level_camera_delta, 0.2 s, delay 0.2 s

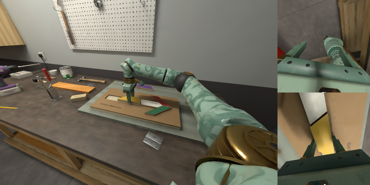R -51 351 501, 1 100 1, -29 1 -96, 52. L -421 202 -105, 0 100 0, 73 0 68, 110. Base. Head -43 31. Camera 416, 0 52 85, 100 0 0

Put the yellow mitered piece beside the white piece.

R502509499500500500490 L500500500 B500500500
